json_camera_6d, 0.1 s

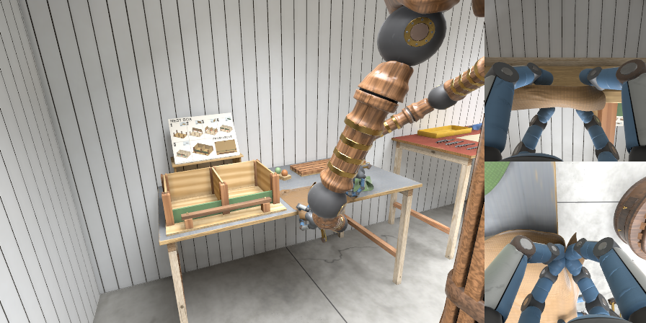R 593 179 1465, 7 95 30, -47 29 -83, 2, tips 0 -12 173, 11 0 172, 1 9 172, -9 -2 171. L 334 271 1410, -25 4 97, -57 80 -18, 60, tips 0 41 176, 37 0 175, -1 -38 175, -39 -1 175. Base. Camera 683, -7 -95 -30
{"right": {"position": [0.593, 0.179, 1.465], "rotation": [0.880, 0.084, -0.467, -0.470, 0.291, -0.833], "gripper": 0.002, "thumb": [0.000, -0.012, 0.173], "index": [0.011, 0.000, 0.172], "middle": [0.001, 0.009, 0.172], "ring": [-0.009, -0.002, 0.171]}, "left": {"position": [0.334, 0.271, 1.410], "rotation": [0.785, 0.594, 0.176, -0.568, 0.803, -0.179], "gripper": 0.060, "thumb": [0.000, 0.041, 0.176], "index": [0.037, 0.000, 0.175], "middle": [-0.001, -0.038, 0.175], "ring": [-0.039, -0.001, 0.175]}, "base": [0.000, 0.000, 0.000]}

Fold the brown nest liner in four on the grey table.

{"right": {"position": [0.593, 0.180, 1.465], "rotation": [0.880, 0.084, -0.468, -0.470, 0.292, -0.833], "gripper": 0.000, "thumb": [0.000, 0.006, 0.160], "index": [-0.017, 0.000, 0.151], "middle": [0.000, -0.018, 0.150], "ring": [0.017, 0.000, 0.151]}, "left": {"position": [0.334, 0.273, 1.405], "rotation": [0.785, 0.593, 0.176, -0.567, 0.804, -0.178], "gripper": 0.030, "thumb": [0.000, 0.027, 0.172], "index": [0.021, 0.000, 0.169], "middle": [0.000, -0.020, 0.169], "ring": [-0.020, 0.000, 0.169]}, "base": [0.000, 0.000, 0.000]}
